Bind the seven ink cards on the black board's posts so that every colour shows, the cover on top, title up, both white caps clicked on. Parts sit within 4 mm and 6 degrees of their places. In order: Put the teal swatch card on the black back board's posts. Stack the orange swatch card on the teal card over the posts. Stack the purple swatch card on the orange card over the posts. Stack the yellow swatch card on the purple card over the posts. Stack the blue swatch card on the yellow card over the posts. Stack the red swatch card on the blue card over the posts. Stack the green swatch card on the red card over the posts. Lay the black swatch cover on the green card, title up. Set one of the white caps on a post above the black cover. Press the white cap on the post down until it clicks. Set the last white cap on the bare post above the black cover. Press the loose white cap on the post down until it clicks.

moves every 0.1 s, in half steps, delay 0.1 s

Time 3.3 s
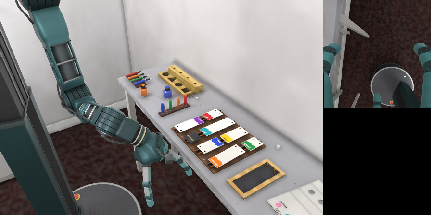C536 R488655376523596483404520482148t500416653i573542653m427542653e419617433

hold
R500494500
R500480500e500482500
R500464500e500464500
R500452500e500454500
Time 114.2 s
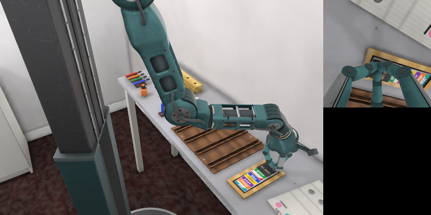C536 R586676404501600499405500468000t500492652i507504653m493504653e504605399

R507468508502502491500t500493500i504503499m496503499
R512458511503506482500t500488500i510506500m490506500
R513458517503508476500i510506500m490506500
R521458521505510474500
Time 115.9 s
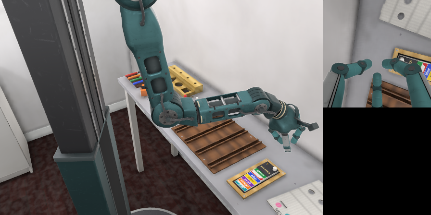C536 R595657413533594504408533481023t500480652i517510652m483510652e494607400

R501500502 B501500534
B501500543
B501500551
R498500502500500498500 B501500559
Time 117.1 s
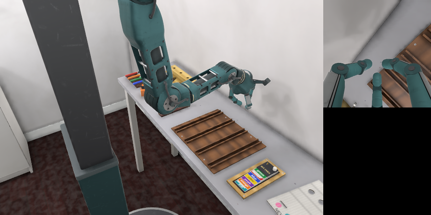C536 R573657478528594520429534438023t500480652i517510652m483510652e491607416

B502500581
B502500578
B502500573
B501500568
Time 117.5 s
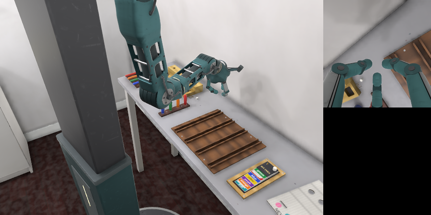C536 R552657502522594526446534423023t500480652i517510652m483510652e487607423

B501500561
B501500553
B501500545
B501500537
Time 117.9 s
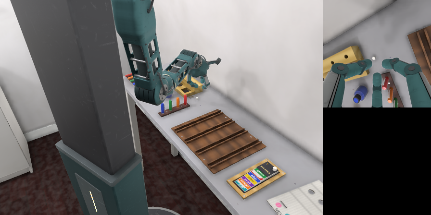C536 R532657517517594530461534414023t500480652i517510652m483510652e483607427

B501500527
R501500498 B501500517
R504500498 B500500508
hold
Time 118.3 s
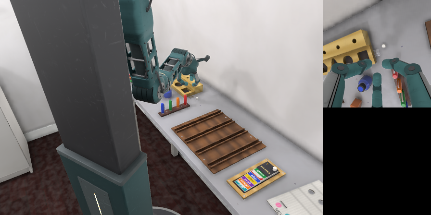C536 R522657522515594531469534411023t500480652i517510652m483510652e480607429

hold
hold
hold
R501506501497500500500t500502500i499499500m501499500
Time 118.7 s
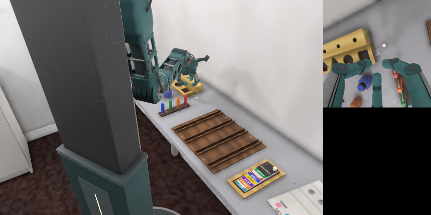C536 R522657522515594531469534411023t500480652i517510652m483510652e480607429

R506512503494500503500t500502499i497498499m503498499
R512524505490500505500t500504499i495497498m505497498
R517534508485502508500t500501500i499499500m501500500
R523544510481502509500t500503499i496498499m503498499
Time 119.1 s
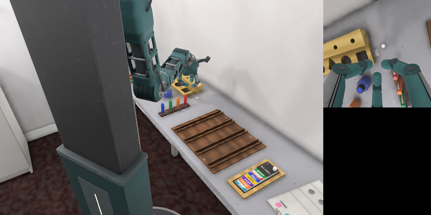C536 R523661523512596526468529410017t500483652i514508651m486508651e483606434

R525550512479502511500t500499501i502501502m498501502
R525552512478500509500i502501501
R525550512478500509500t500498501m498501501
R522548509481502509500
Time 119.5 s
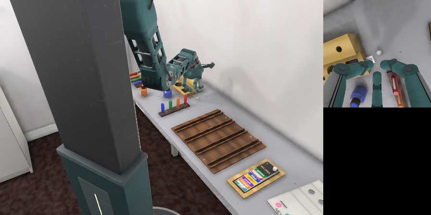C536 R528672525505599510466512407018t500482652i515509652m485509653e491601447

R519544506485502508500
R512536505490500505500
R506526503494500503500
R501518499
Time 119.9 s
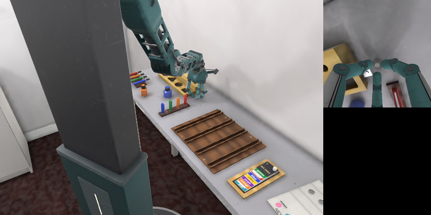C536 R531680526501600501465501406020t500482652i516509652m484509652e496596456

R500510497
R500504500
hold
hold
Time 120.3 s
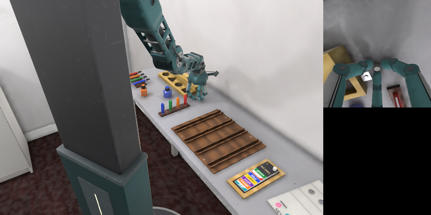C536 R532682526500600500465500406019t500482652i515509652m484509652e497594458

Rt500502500i498499500m502499500
Rt500505500i496498500m504498500
hold
Rt500505500i496498500m504498500
Rt500501499i498499499m502499499
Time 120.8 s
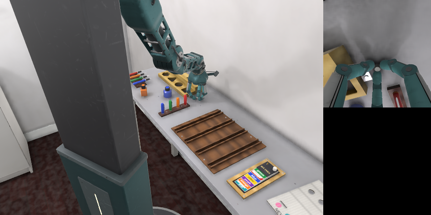C536 R532682526500600500465500406013t500486652i513507652m487507652e497594458

Rt500504498i495497497m505497497
Rt500503498
Rt500504499
Rt500503499
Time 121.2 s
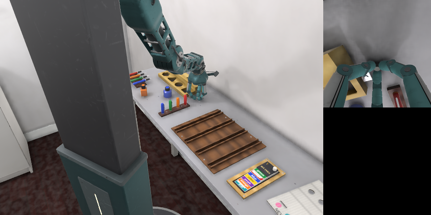C536 R532682526500600500465500406009t500488652i511506651m489506651e497594458

hold
hold
R500496497
R500490494
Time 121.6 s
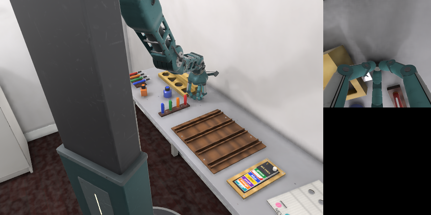C536 R532682526500600500465500406009t500488652i511506651m489506651e497594458

R508478483504504496500
R516472465511508491500
R524472438518512487500
R532472415525514482500
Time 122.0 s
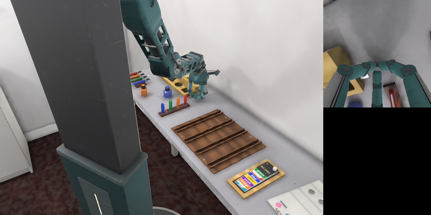C536 R533678522503600503462504408009t500488652i511506651m489506651e494599450

R537474401527518479500
R541478396526522481500
R544484396521526486500
R545490395515528489500
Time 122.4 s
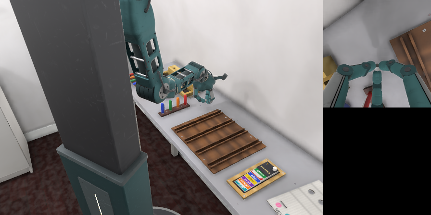C536 R542672501519596522451528417009t500488652i511506651m489506651e480607423

R545496398507532495500
R547500396501534499500
R547500396500536500500
R547502396499536501500
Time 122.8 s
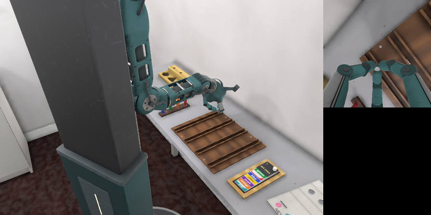C536 R550671482526594522437534430009t500488652i511506651m489506651e474608417

R545502398499538501500
R547500396500538500500
R545502395500536500500
R545502395499534501500
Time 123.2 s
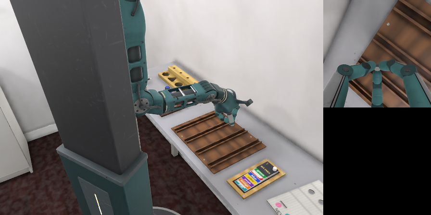C536 R560671460530594516420533450009t500488652i511506651m489506651e471608415

R548504395498532509500
R550504396495530517500
R550506396495526526500
R551508397493522531500
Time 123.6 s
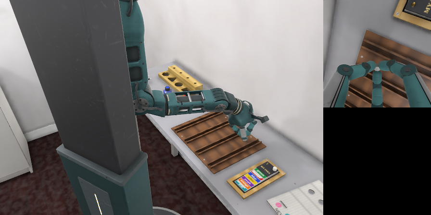C536 R570672436524597507408525471009t500488652i511506651m489506651e478608418

R546508406493520531500
R539506419493516529500
R527504444494512521500
R517500464495506512500
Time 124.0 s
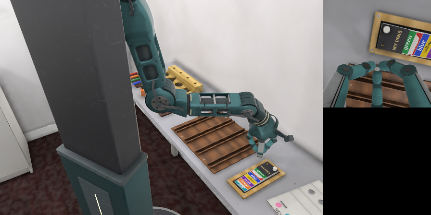C536 R578674419506600502402506482009t500488652i511506651m489506651e492606417

R506500484497504506500
hold
hold
hold
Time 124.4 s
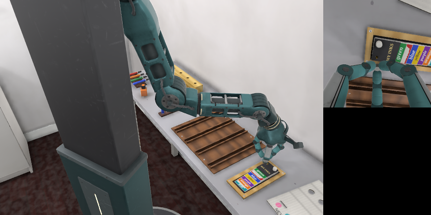C536 R580674414499600500401500486009t500488652i511506651m489506651e498605416

hold
hold
R501500499
R504502496
R509504490499500499500
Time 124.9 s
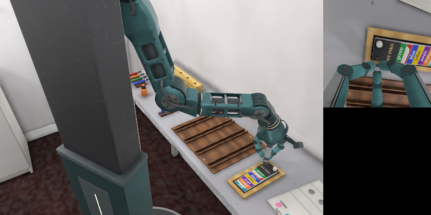C536 R580674414500600500401500485009t500488652i511506651m489506651e498605416

R509506487
R508508488
R505508494
R503508497
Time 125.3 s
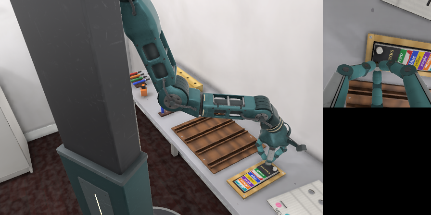C536 R582676411500600500401500485009t500488652i511506651m489506651e501604415

R500508500t500504499i497497499m503497499
R500508500
R500506500
Rt500503498i496497498m504497498
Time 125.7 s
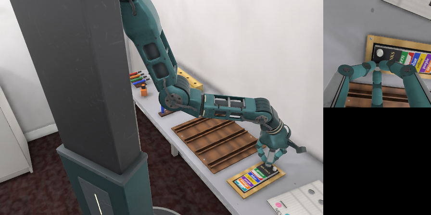C536 R582677411500600500401500485009t500488652i511507652m489507652e501604415

hold
hold
Rt500502499i498498499m502498499
Rt500500501i500500501m500500501
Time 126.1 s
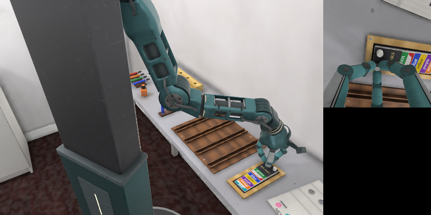C536 R582677411500600500401500485009t500488652i511506652m489507652e501604415

Rt500499500i501501500m499501500
Rt500498500i502501500m498501500
Ri502501499m498501499
Rt500498500i502501500m498501500
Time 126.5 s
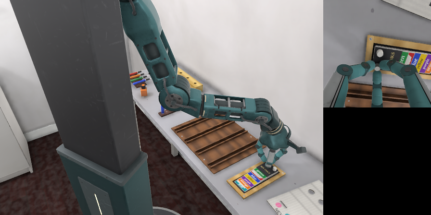C536 R582677411500600500401500485012t500486652i513507652m487507652e501604415

Rt500498500
Rt500498500
R500496500
R500492500
R500488500t500504500i496498500m504498500
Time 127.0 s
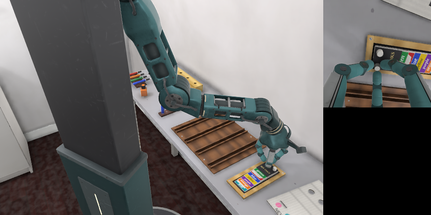C536 R582677411500600500401500485016t500484652i514508652m486508652e501604415

R500486500
R499488501t500504500i496498500m504498500
Rt500504500i496497500m504497500
R500500500t500504500i496498500m504498500
